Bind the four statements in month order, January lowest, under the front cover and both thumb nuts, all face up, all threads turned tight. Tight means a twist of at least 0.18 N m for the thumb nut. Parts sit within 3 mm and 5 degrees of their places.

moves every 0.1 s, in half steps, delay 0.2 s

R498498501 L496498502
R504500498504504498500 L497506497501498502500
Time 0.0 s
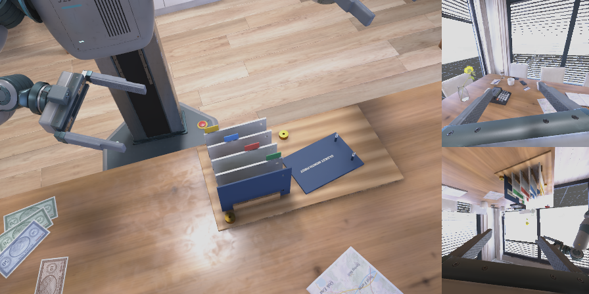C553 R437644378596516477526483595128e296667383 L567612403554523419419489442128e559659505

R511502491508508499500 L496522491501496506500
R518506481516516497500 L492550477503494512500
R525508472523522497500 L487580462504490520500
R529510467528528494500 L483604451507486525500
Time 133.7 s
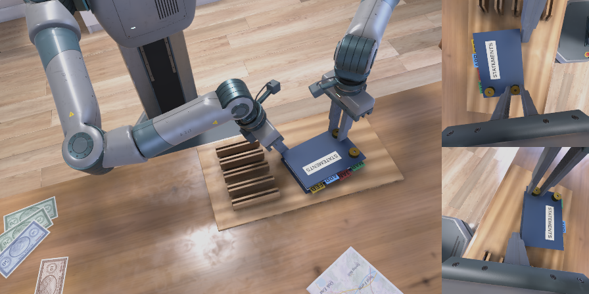C553 R518711397543590508542488410000e406664376 L552704402500600500461500592024e584638482

L496498502500642500500
L496498502500640500500
L496498502500640500500
L496498502499640498500e498494496
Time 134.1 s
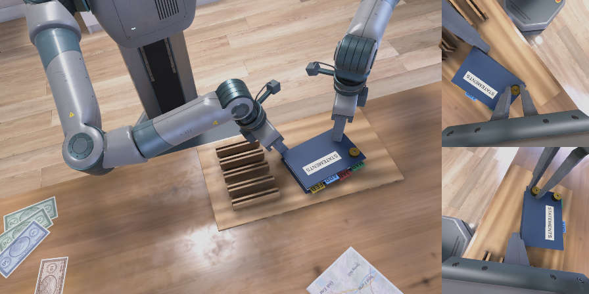C553 R518711396543590508542488410000e406664376 L552704402500600500550500587024e584637482

L496498502499640498500
L496498502500640500500
L496498502502634499500
L498498501502596499500
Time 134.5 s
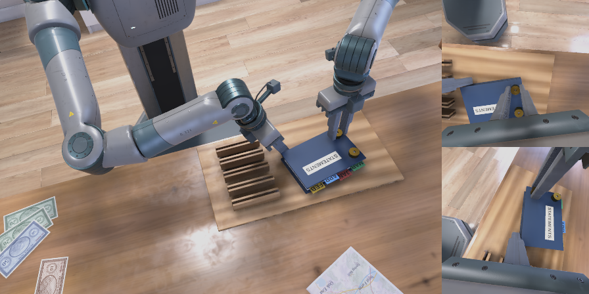C553 R518711397543590508542488410000e406663376 L552704402500600499594500533024e584636482

hold
L498498501500518500500
hold
hold
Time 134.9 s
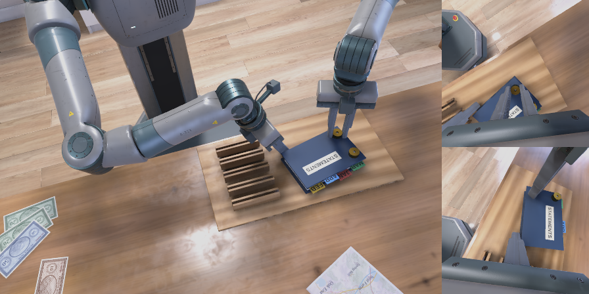C553 R518711397543590508542488410000e406663376 L552704402500600500599500483024e584636481

R498498501500498500500
hold
hold
hold
L498498501500456500510
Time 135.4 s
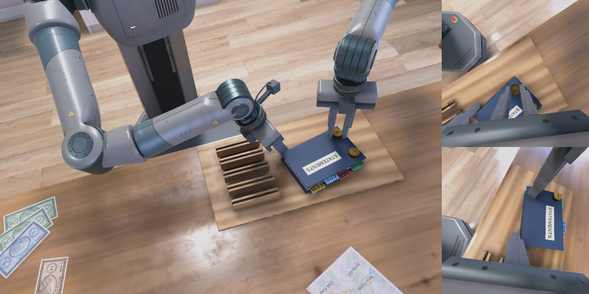C553 R518711396543590508543488410000e406663376 L552704402500600500598500482024e584636481

L498498501500410500508
L498498501500374500500e499502498
L496498502500364500500
L496496502500360500500
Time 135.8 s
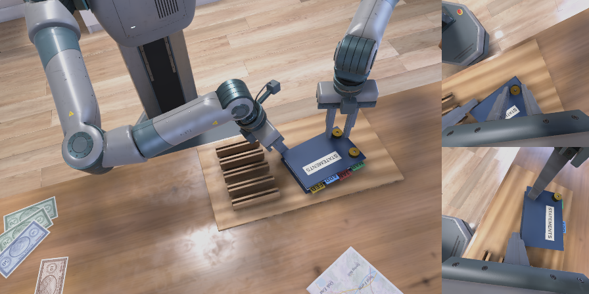C553 R518711396543590508543488410000e406663376 L552705402500600500600500502032e584636481

L496496502500360500500
L498498501500360500500
L498498501500360500500
L498498501500360500500e498504496
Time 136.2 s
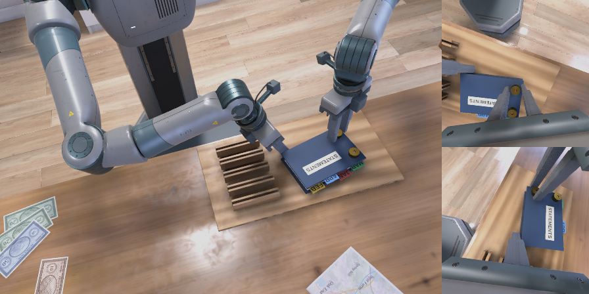C553 R518711396543590508543488410000e406663376 L552704402500600500569500573032e584636481

L498498501500360500500
L498498501500360500500
L498498501500360500500
L496498502499358498500
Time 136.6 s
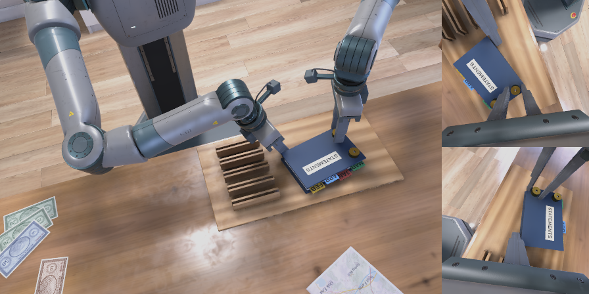C553 R518711396543590508543488410000e406663376 L552704402500600500495500600032e584637481

L498496501499358498500
L498496501499360498500e499504498
L498498501498360501500
L496498502498360501500
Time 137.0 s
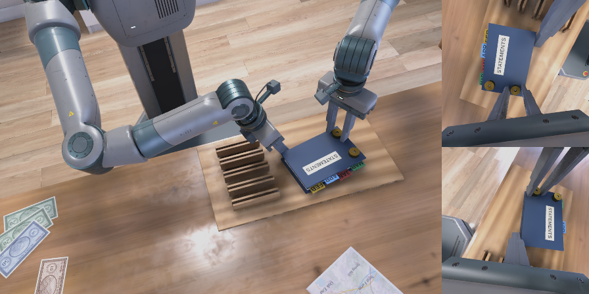C553 R518711396543590508543488410000e406663376 L552705402500600500424500565032e583639481

L496498502500360500500
L498498501500360500500
L498498501500360500500
L498498501500358500500e498504495
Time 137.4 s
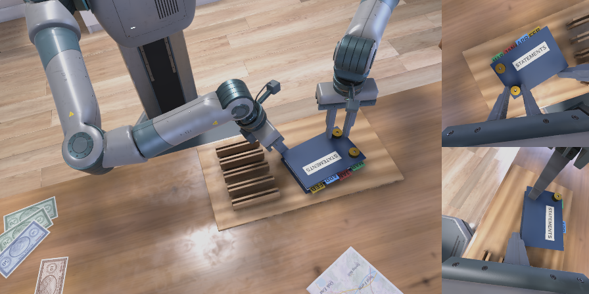C553 R518711396543590508543488410000e406663376 L552704402500600500401500489032e583640482

L498498501500358500500
L498496501500360500500
L496496502500360500500
L496496502500360500500
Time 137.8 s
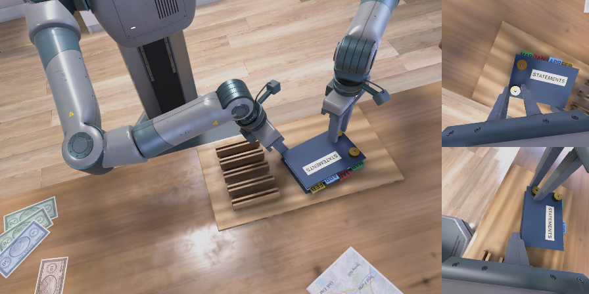C553 R518711396543590508543488410000e406663376 L552705402500600500440500420032e583641482

L496498502500360500500
L498498501500360500500
L498498501500366500500
L498498501500404500500
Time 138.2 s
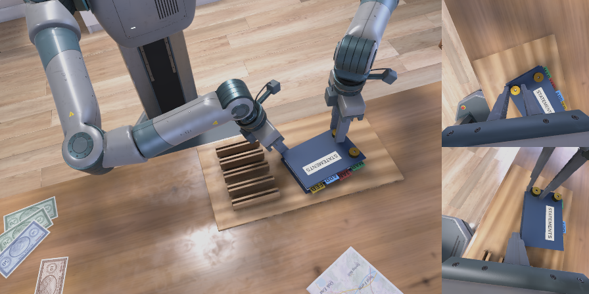C553 R518711396543590508543488410000e406663376 L552705402500600500526500403032e583643482

L498498501500448500500
hold
hold
hold
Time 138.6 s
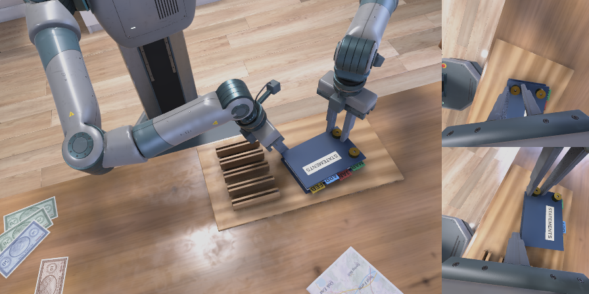C553 R518711396543590508543488410000e406663376 L552705402500600500570500428032e583644482

hold
L496498502499546498487e498494496
L496498502499590498500
L498498501500626500500
